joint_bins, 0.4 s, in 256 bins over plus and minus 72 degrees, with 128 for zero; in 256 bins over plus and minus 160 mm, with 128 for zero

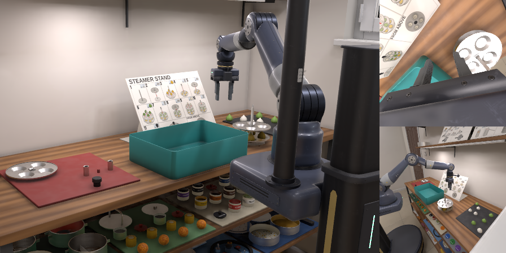R joints 14 61 38 0 81 0, 674 -151 185, 0 0 -100, -24 -97 0, 46. Torso joints 533. Base. Camera -862 899 543, 84 -48 -26, -49 -87 3

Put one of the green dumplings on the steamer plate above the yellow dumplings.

128 128 128 128 128 128 107 128 153 34 128
